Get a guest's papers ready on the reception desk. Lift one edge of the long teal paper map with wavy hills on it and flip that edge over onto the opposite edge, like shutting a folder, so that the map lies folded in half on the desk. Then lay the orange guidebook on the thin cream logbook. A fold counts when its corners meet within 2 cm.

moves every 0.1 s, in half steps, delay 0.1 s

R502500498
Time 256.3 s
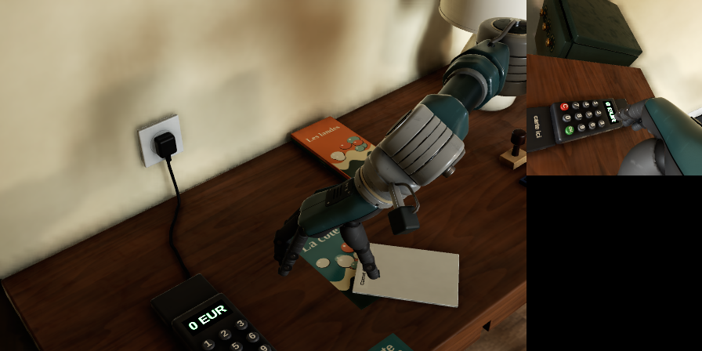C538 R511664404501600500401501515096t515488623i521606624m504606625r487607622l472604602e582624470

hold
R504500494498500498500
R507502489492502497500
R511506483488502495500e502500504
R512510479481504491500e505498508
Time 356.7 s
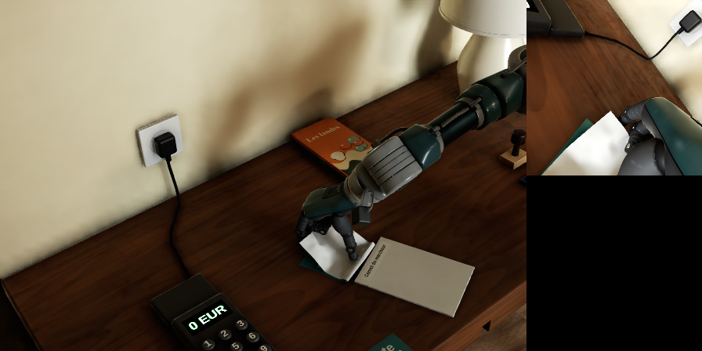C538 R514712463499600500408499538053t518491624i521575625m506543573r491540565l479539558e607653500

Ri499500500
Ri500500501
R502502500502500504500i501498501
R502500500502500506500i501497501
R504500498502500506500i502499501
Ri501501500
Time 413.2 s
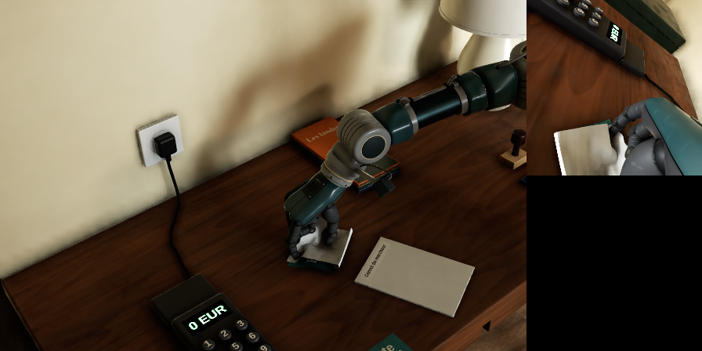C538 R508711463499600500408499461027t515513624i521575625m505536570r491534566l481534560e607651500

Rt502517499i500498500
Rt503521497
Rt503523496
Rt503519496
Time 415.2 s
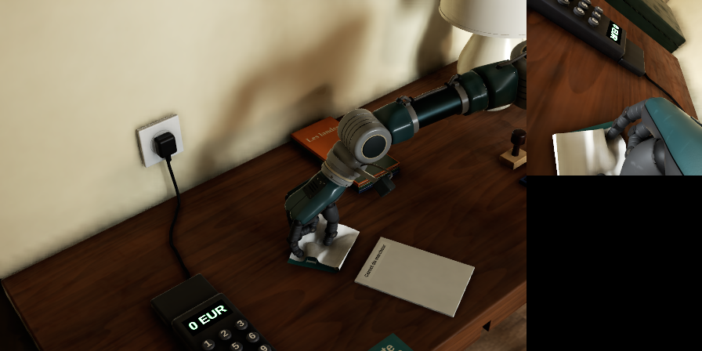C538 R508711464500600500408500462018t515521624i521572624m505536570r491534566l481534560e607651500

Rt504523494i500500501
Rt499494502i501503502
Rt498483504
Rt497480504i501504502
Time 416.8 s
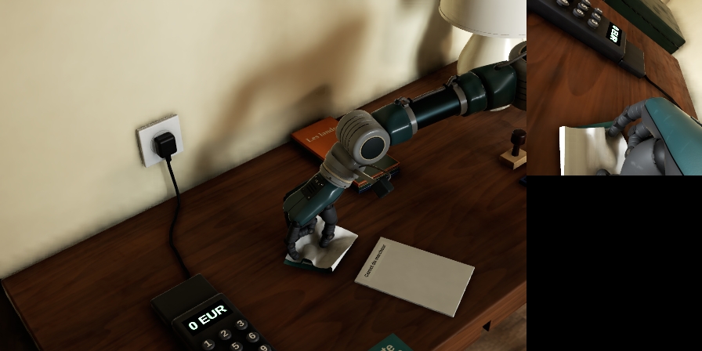C538 R507712463499600500408499461024t515517623i521576625m505536570r491534566l481534560e607651499

Rt501499501
Rt501503501
hold
Rt501503501
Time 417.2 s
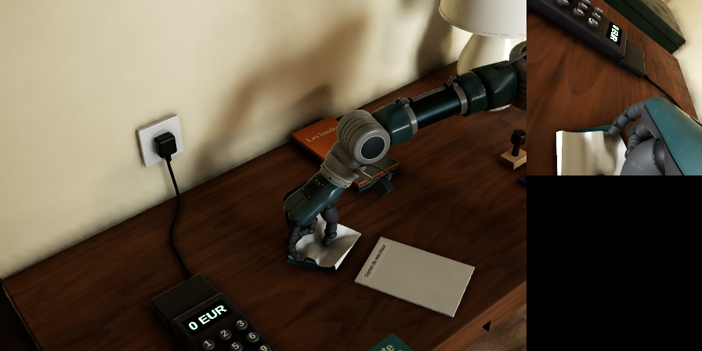C538 R508711463499600500408499462026t515515624i521576625m505536570r491534566l481534560e607651500

hold
hold
R502510498502500498500t501504500
R502512498502500496500t501505499
R502512498502500496500t501504499
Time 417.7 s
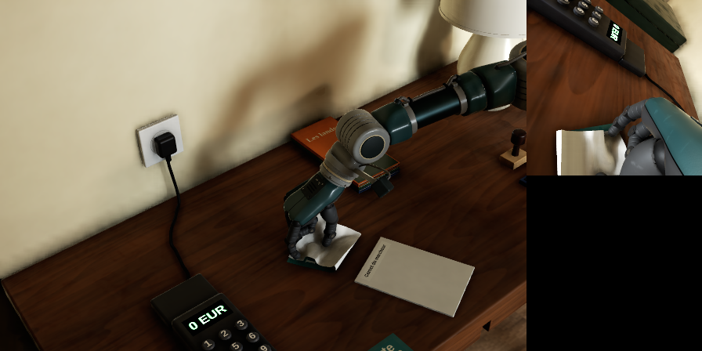C538 R508711463501600501408501462025t515516624i521576625m505536570r491534566l481534560e607651499

Rt500502500i500500501
Rt500499500
hold
Ri501502501
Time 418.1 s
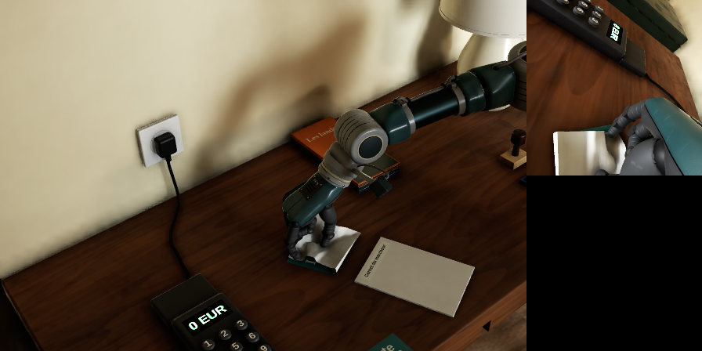C538 R507711463501600500408501462022t516519624i521575625m505536570r491534566l481534560e606651499

Rt499492500i501504501
Rt498489500i501505501
Ri501506501
Ri500507501
Ri500508501
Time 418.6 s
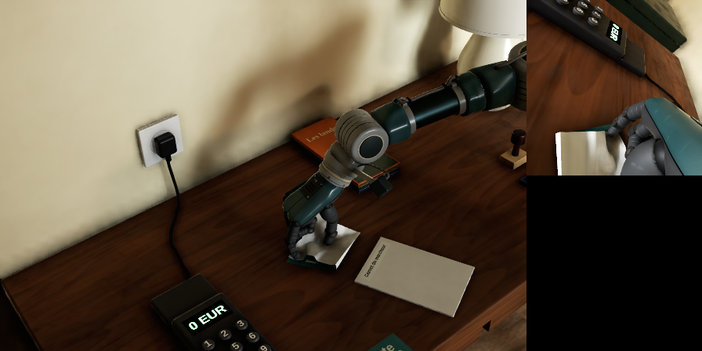C538 R507711463501600500408501462031t514510624i521575626m505536570r491534566l481534560e606651499

Ri500509500
R504512498i500510500
hold
hold
Ri500507500
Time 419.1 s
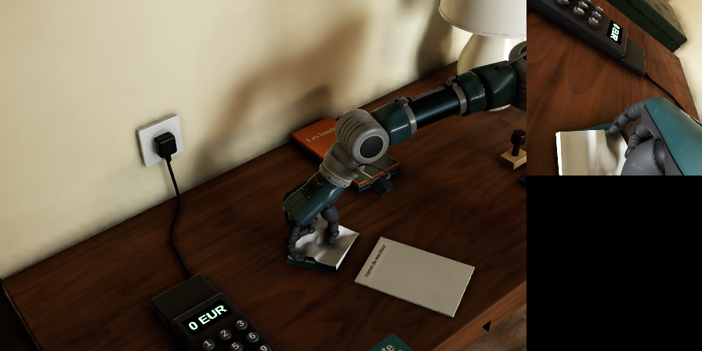C538 R508711463501600500408501462035t514508624i521578625m505536570r491534566l481534560e606651499

Ri500505501
Ri500503501
Ri501502501
Ri501501501
R504508498i501500501
R504500498i501500501
R506486498i501499500
R506466498
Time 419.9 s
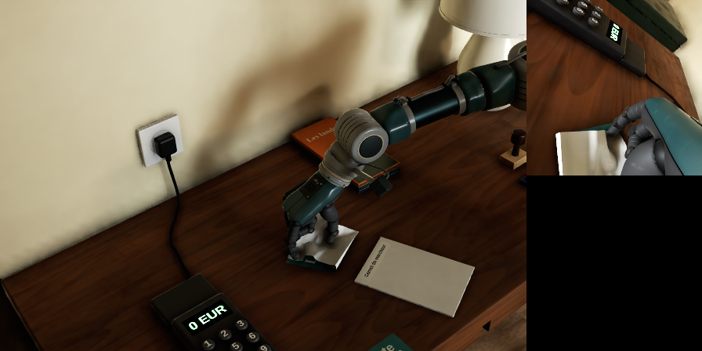C538 R508711463502600501408502462034t514507624i522577626m505536570r491534566l481534560e606650499

R504446498500500500500
R506438496i499500499
R508440495500500502500e504474502
R508460495i499501500
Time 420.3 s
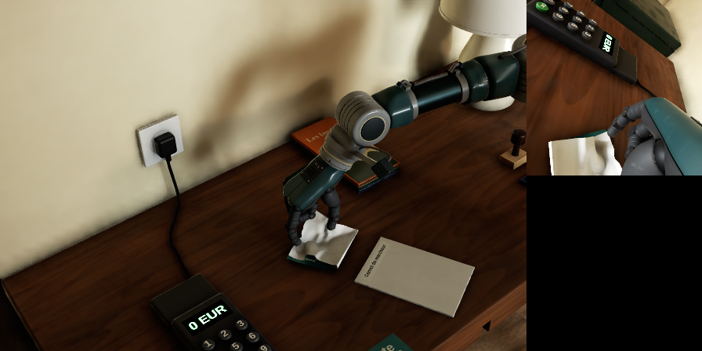C538 R508700463501600501408501462034t514507624i521576625m505536570r491534566l481534560e608646500

R504482498
hold
hold
hold
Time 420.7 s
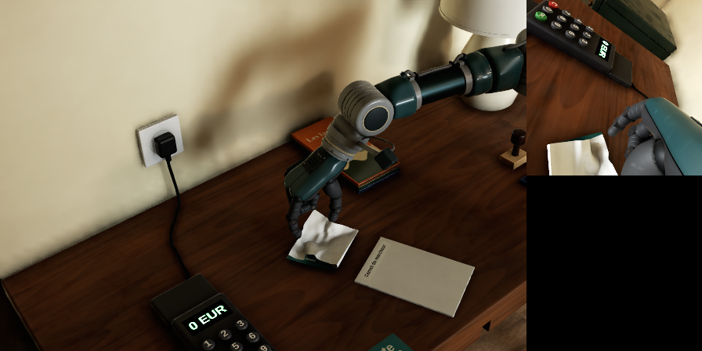C538 R509698463501600501408501462034t514507624i521577626m505536570r491534566l481534560e608645500

R506484496
R508472495
R506468496498500502500
R506476496
hold
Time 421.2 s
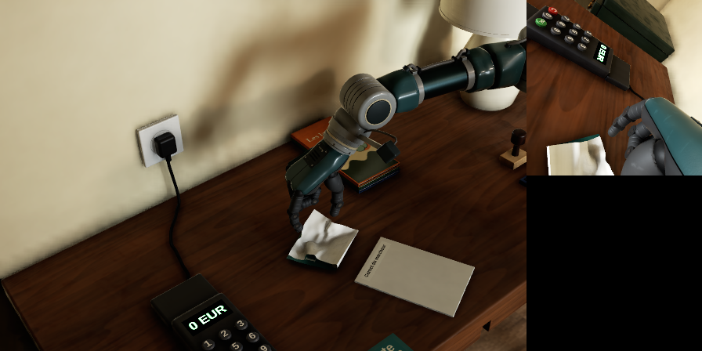C538 R509693463500600500408500462034t514507624i521577626m505536570r491534566l481534560e609643500

hold
hold
R502498498
Rt500494501i500508500m500501506r499500501
Rt500480498i500525496m500512526r499502513l501499505
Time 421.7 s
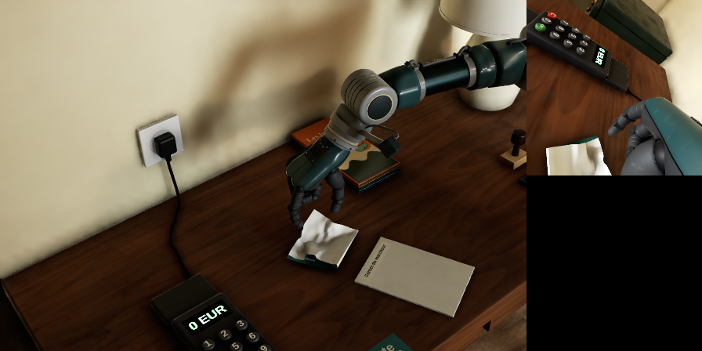C538 R509692463500600500408500462034t514507624i521577626m505536570r491534566l481534560e609643500

Rt500468492i500543487m499545544r497525542l498510530
Rt499466485i500542483m498579535r493570547l492546545
Rt500475485i500527487m498581513r496594524l489585522
Rt500486489i500514491m501553495r499574499l490581495
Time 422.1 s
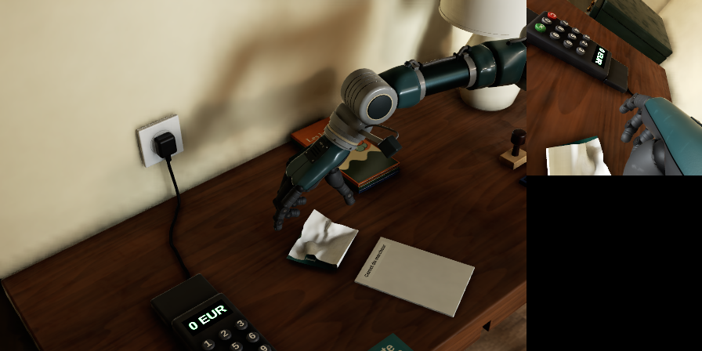C538 R509692463500600500408500462096t513474615i521621613m503592618r487574615l477556601e609643500

Rt502493493m500522492r502536488
Rm500507496r502510494l500515486
R504498502l501505494
R510496521500498500500m500502499
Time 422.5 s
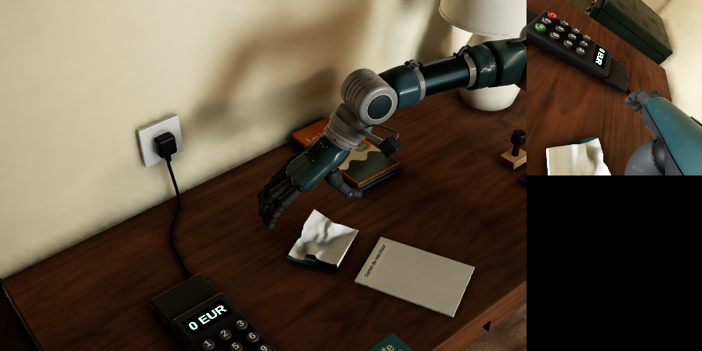C538 R509692463500600500408500462096t515463606i521630607m504629608r487630605l470623586e609643500

R517494545500496500500l499502497
R525490572500494500500
R533488588498490500500e534510524
R535488598498490498500e536506521
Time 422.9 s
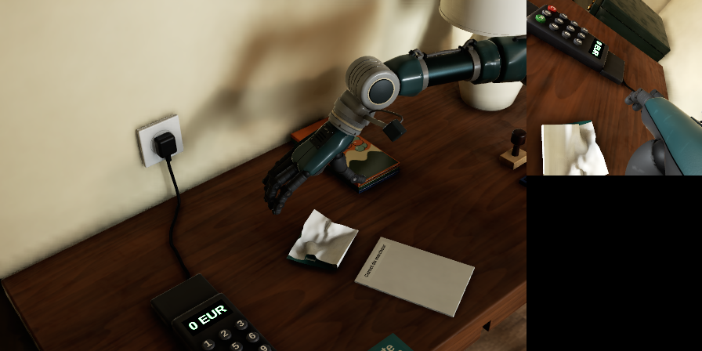C538 R514690476500600499410500457096t515464606i521630607m504630608r488630605l469625583e615645505

R535490598498490498500l500500501
R533492596498490498500
R533498596498490498500l501500500
R533500596500492498500l500500499
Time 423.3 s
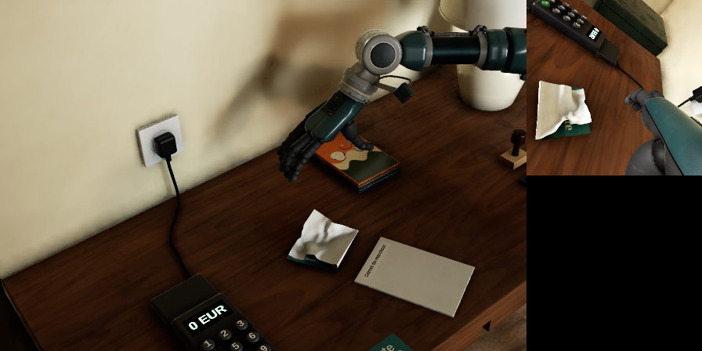C538 R519689493501600498412500452096t515464606i521630607m504630608r488631605l469625584e620646507

R535504596500492498500l500501499
R535510596500490498500e498506500
R535512594498490498500l500500501
R532512586498492498500l500499501
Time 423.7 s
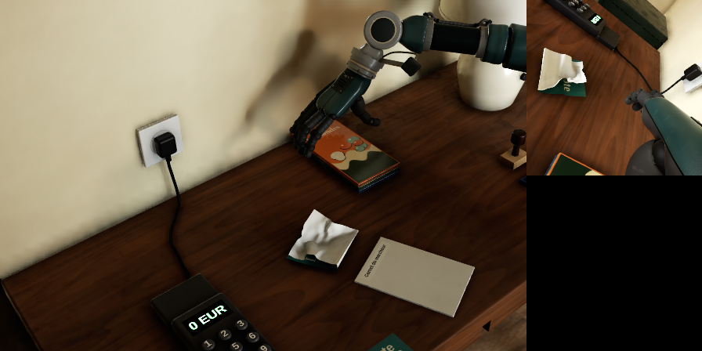C538 R526691513502600497416500446096t515464606i521630607m504630608r488631605l469626582e623648509

R528512574500494498500
R520508557500494500500
R517504539
R511502519
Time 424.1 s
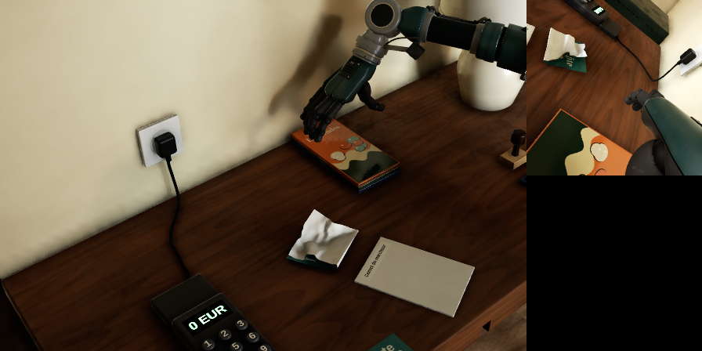C538 R531693528502600496418499442096t515463606i521630607m504630608r488631605l469625584e619649507

hold
hold
hold
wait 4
R504512494t500505505i500494505m500495505r500494505l502496505
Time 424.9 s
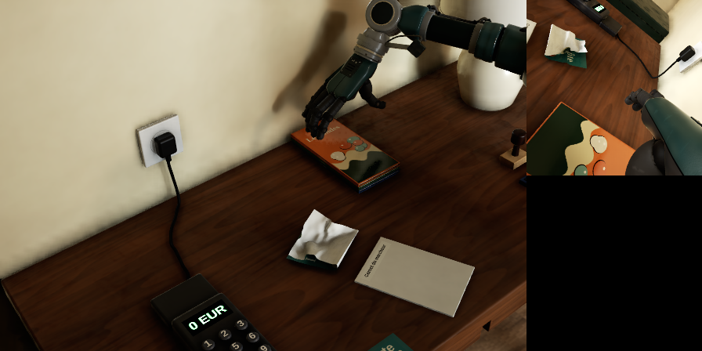C538 R531693530503600496418500442096t515464606i521630607m504630608r488631605l469625583e618650506

R501526492500500498500t500511509i500489509m500489509r500488509l503491510
R501544490t500508508i500499501m500499500r500495504l502496505
R499552488t500511506i500495502m500497500r500496503l501497504
R501552490t500499499i500497502m500496503r500498502
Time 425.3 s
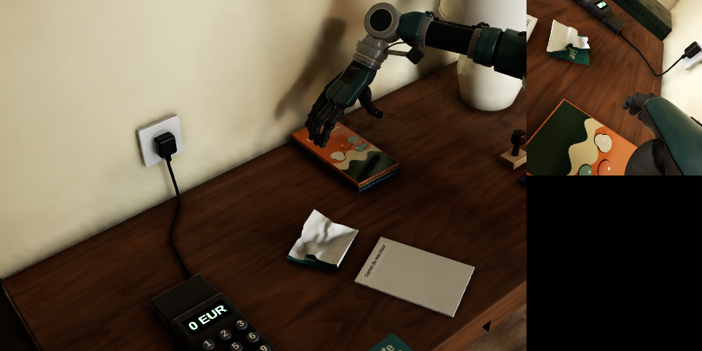C538 R531698529504600496418500442096t515472613i521622613m504623614r488622612l471618591e618652506

R502544494t500499499i500497503m500497504r500496503l501496504
R502532496i500499502m500497504
R502522496t500500501i500497503m500497503l500499501
R504510496t500502501m500497502
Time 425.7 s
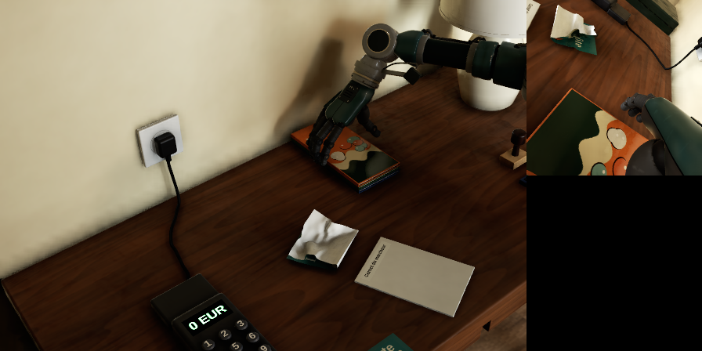C538 R531708528504600496418500442096t515473614i521621614m504622616r488619614l472616594e618656506

Rt500507503i500495502m500496501
Rt500520508i500489505m500493502
Rt500501501i501500500m501500500
Ri500503499m500502500
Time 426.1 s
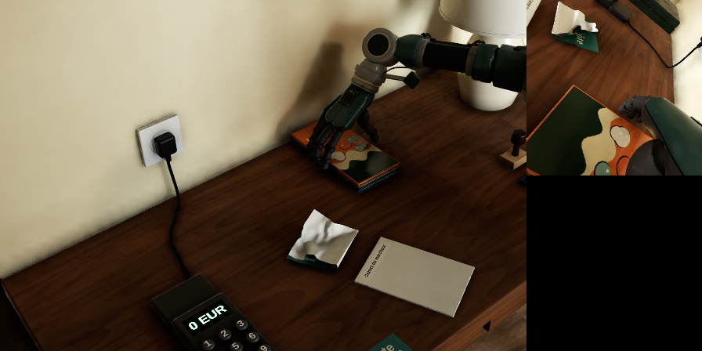C538 R531709528503600496418500442096t515480618i521615618m504616618r488619614l472615594e618657506

R504498498t500490496i500501501m500498503r500495504l500495504
Rt500495497i500492505m500490506r500489507l500490508
R506498498i500488507m500488507r500488507l500489508
Rt500500499i500490505m500492503r500491504
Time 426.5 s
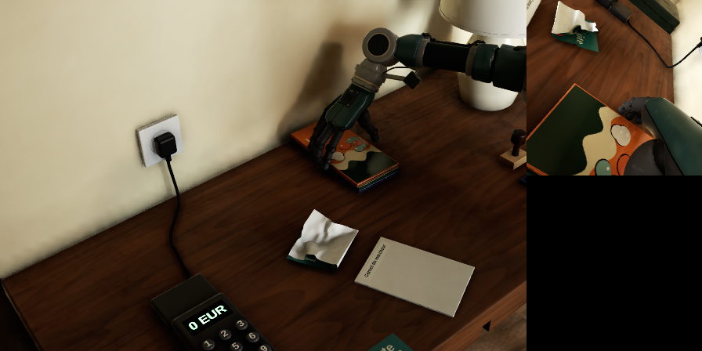C538 R531709528503600496418500442096t515476616i521614620m504614621r488615617l472611598e618657506

Rt500505503i500500499m500503498r500497501l500498501
R504500498t500507503i500501498m500504497
Rt500506503i500500499m500502499
Rt500505502r500499500l500499501
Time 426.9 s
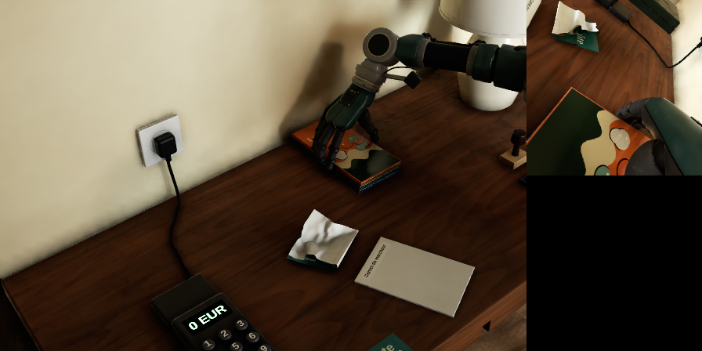C538 R531709529503600496418500442096t515480618i521607623m504610623r488607621l472604602e618657506

Ri500499501l500499501
hold
Rr500498501
hold
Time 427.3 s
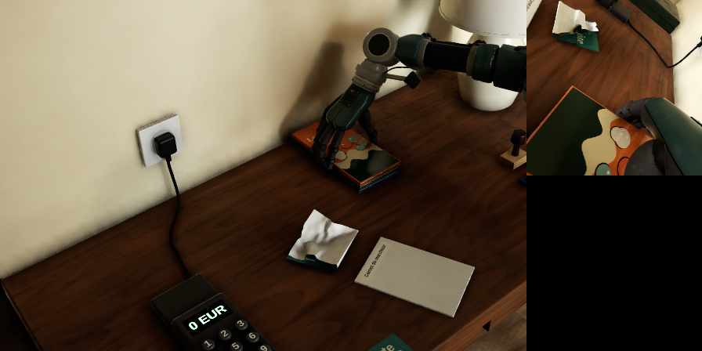C538 R531709529503600496418500442096t515483620i521608623m504609623r488607621l472604603e618657506

hold
hold
hold
Ri500498500
Rt500502501i500497501m500499501l500499501
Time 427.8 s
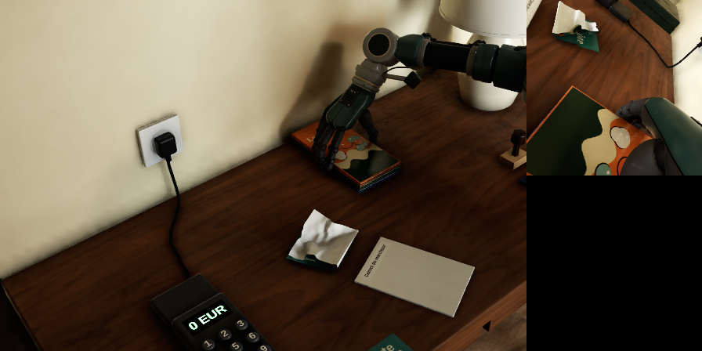C538 R531709529503600496418500442096t515483620i521607623m504609623r488607621l472604603e618657506

hold
Ri500498501
Rt500502501m500499500
R502488496i500497501m500499500
R502476496t500503501
R502448494i500497502
